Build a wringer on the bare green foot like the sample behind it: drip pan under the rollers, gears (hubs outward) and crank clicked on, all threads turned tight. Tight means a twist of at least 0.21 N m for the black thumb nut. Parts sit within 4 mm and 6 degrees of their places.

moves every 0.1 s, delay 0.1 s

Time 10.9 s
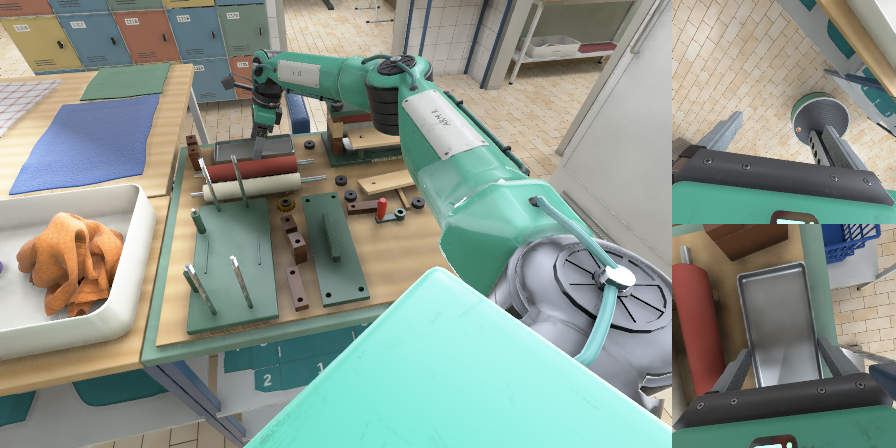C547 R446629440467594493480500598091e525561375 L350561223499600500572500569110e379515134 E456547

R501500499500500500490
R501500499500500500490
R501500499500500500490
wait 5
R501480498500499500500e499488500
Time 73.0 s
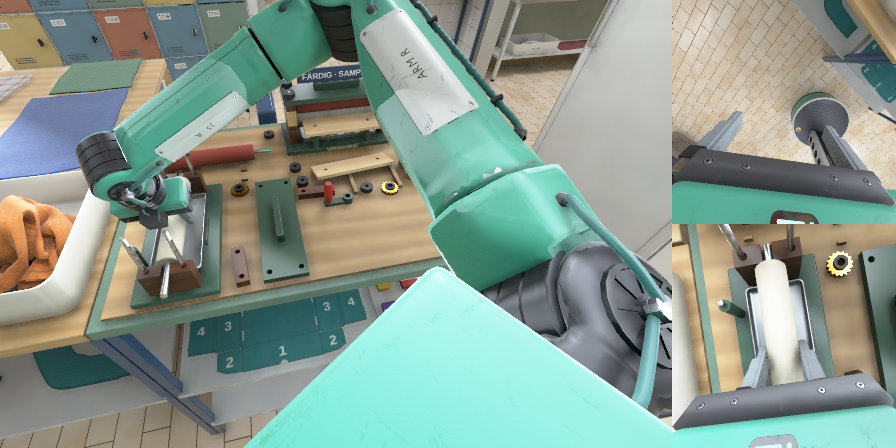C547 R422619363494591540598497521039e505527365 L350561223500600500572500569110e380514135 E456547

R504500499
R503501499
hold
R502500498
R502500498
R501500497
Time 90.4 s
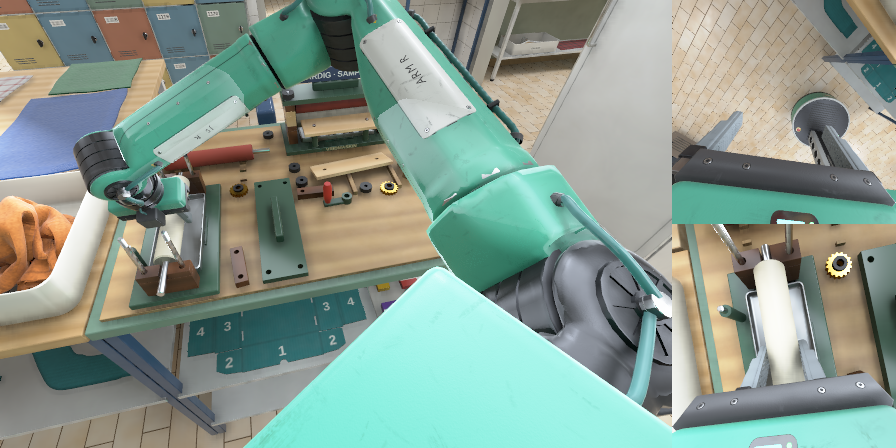C547 R421619364495591541598498518039e505531366 L350560223500600500572500569110e380514135 E456547

hold
R504500498
R505500497
R504500497
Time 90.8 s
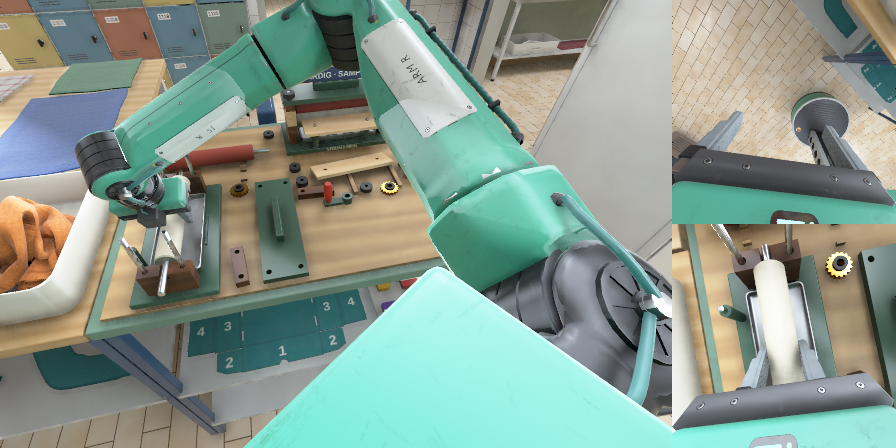C547 R421619363494591541598498518039e506531366 L350561223500600500572500569110e380514135 E456547

R504501498
R505501498
hold
R504500499
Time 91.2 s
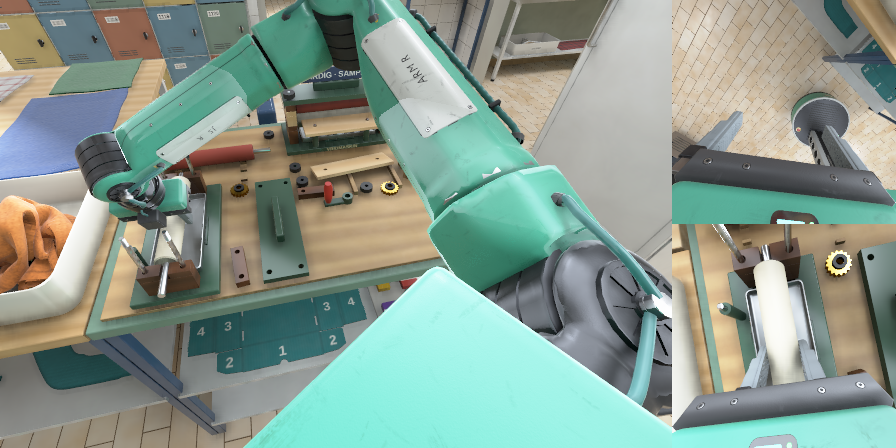C547 R421619363494591541598499518039e506531366 L350561223500600500572500569110e380514135 E456547

R503501499
hold
R502501500
hold
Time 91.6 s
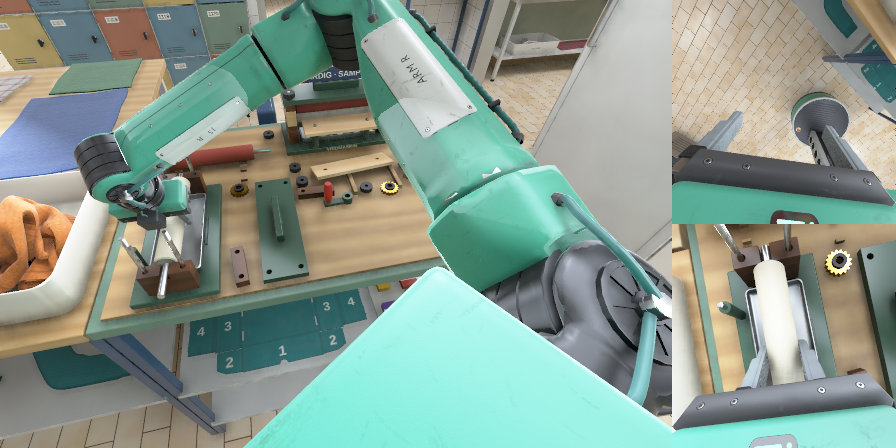C547 R421619362494591541598498518039e505531366 L350560223499600500572500569110e380514135 E456547

R500500499
R499501500
hold
R498500501
R496500501
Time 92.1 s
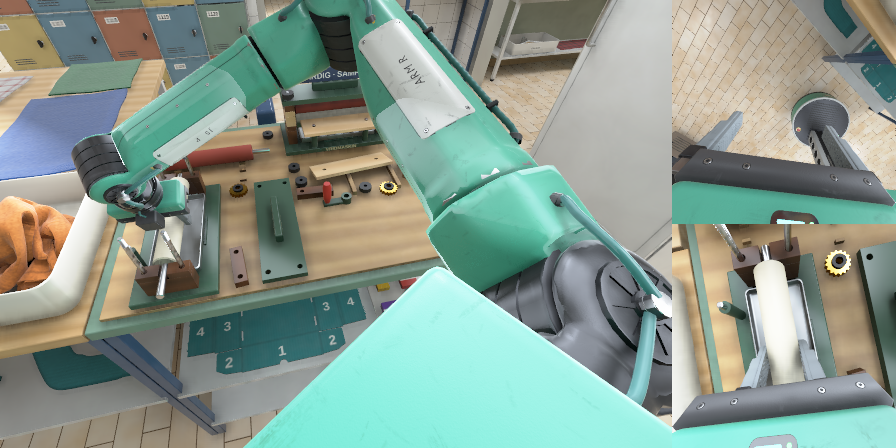C547 R421619363494591541598498518039e504531366 L350560223499600500572500569110e379514135 E456547

R495500502
R495500502499502501500
R497500502500499501500
R499500501500494501500
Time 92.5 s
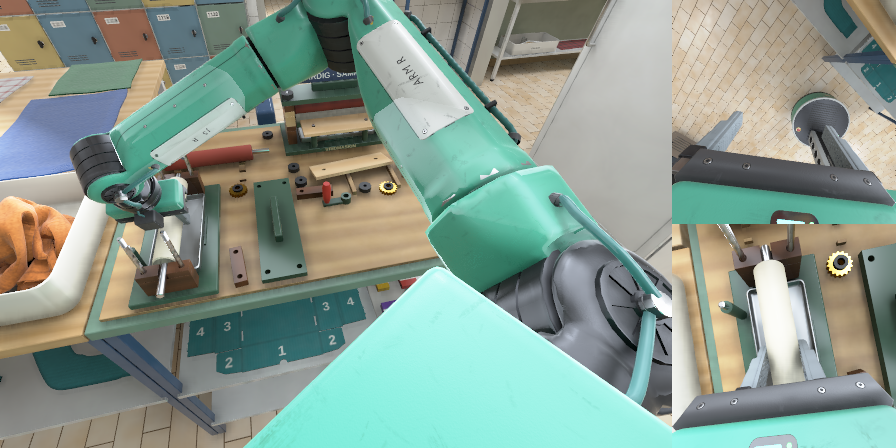C547 R420619363495591541598497519039e503531366 L349560223499600500572500569110e379514135 E456547

R501500500500490501500
R502500499500493501500
R503499498500500501500
R504500498500506500500
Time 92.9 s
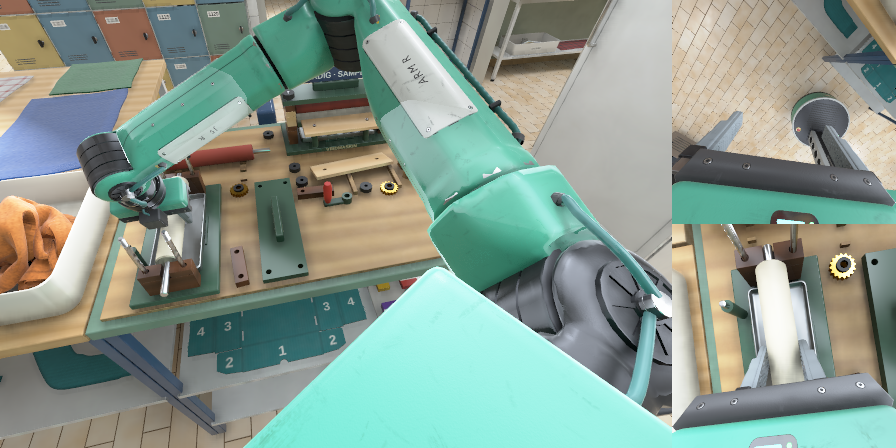C547 R421619363493591541597498523040e506531367 L350560223499600500572500569110e379514135 E456547

R505500499500508500500
R504500500500506500500
R504500500500504500500
R503500501
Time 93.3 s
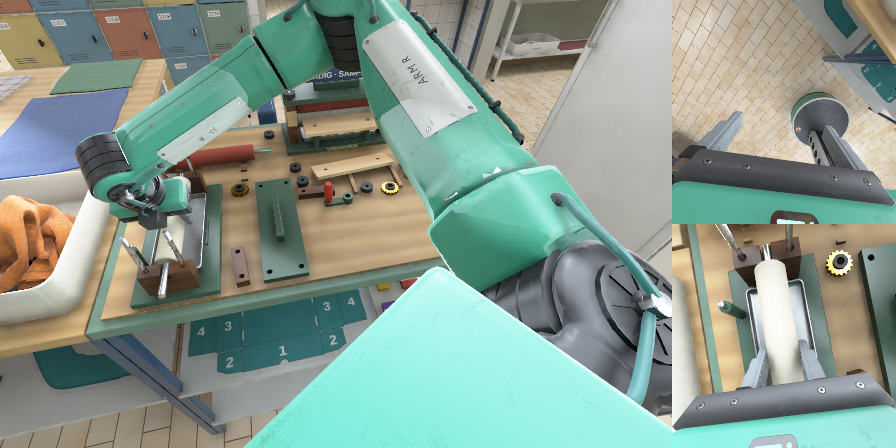C547 R422619363494591541598498519039e506531367 L350561223500600500572500569110e380514135 E456547

R503500502
R504500502
R504500503
R503501505
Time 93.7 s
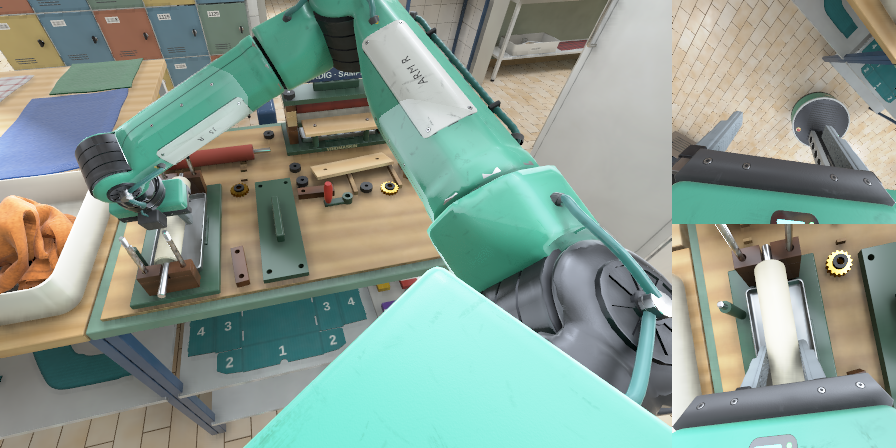C547 R422619363494591541598498519039e506531367 L350561223499600500572500569110e380514135 E456547

R503501506
R504501505
R505501504
R505501504
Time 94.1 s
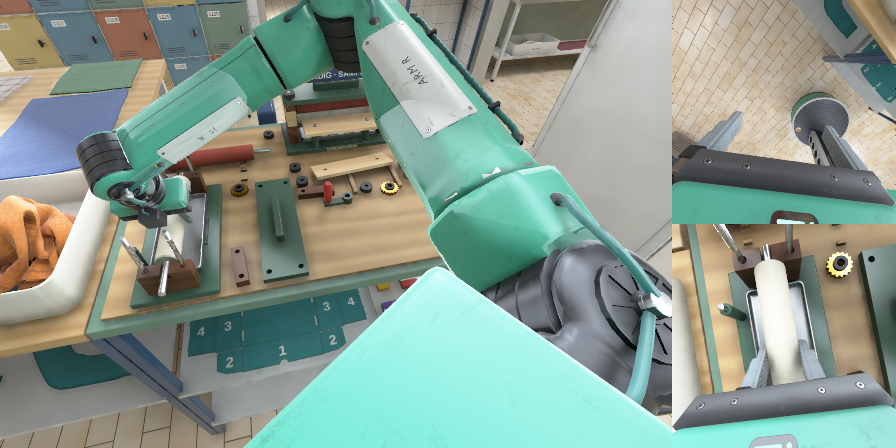C547 R421619364494591541598498519039e506531367 L350561223500600500572500569110e380514135 E456547

R506501505
R507501505
R507501505
R506501505500502499500
R504501503500498499500
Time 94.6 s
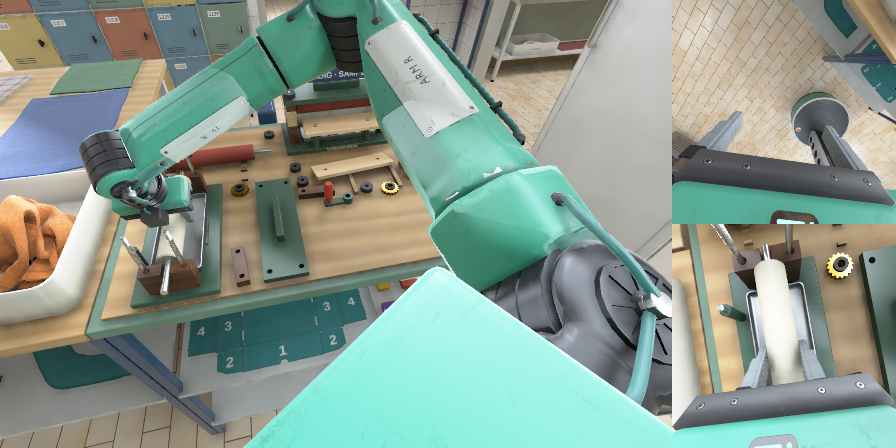C547 R422619364493591541598498520039e507532367 L350561223500600500572500569110e380514135 E456547

R502501502501495499500
R501501501501493499500
R500501500500496500500
R500501499500503500500
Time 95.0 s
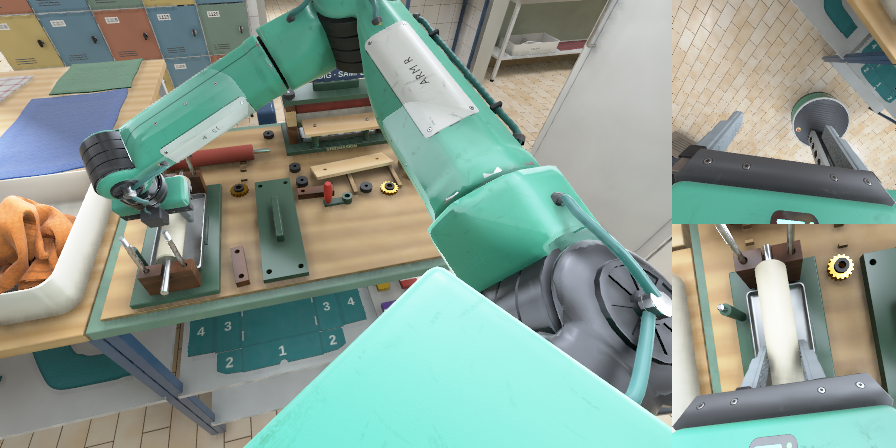C547 R421619364493591541598498522040e507532367 L350560223499600500572500569110e380514135 E456547

R500501499500507500500
R501500499500507500500
R501500499
R501500499500503500500
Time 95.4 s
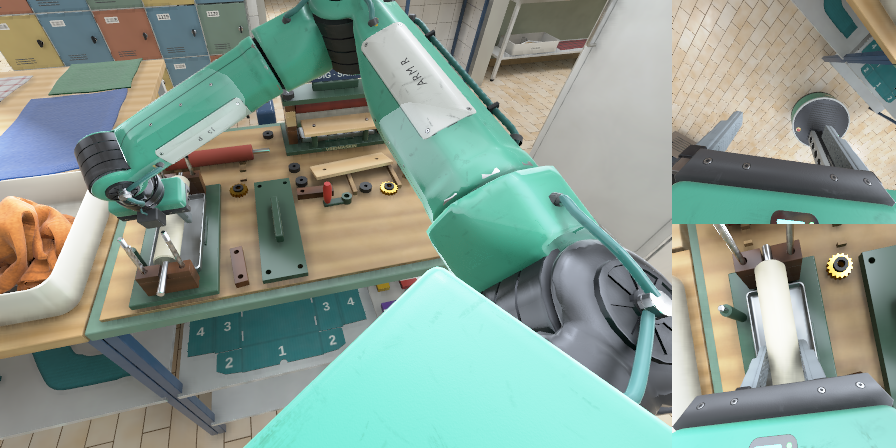C547 R421619364494591541598498519039e505532367 L350561223499600500572500569110e380514135 E456547

R502500500500502500500
R503500500
R503500499
R504500499
R505500499
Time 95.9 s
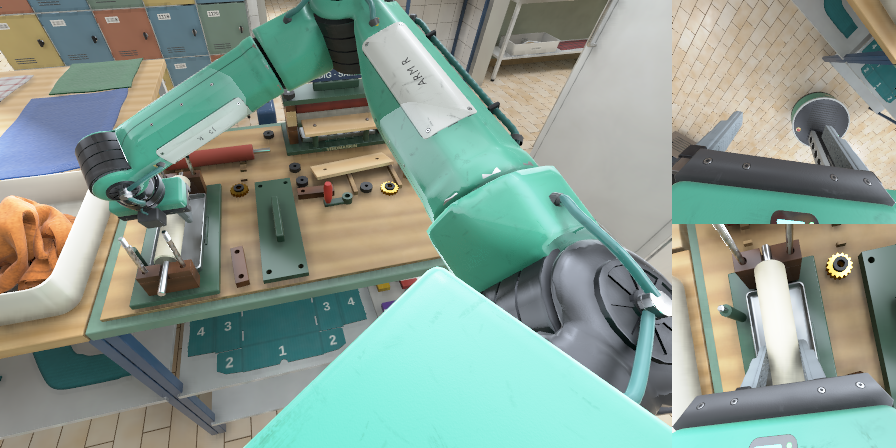C547 R421619364494591541598498519039e506532367 L350561223500600500572500569110e380514135 E456547

R506500500
R507500500
R507500500
R508500500
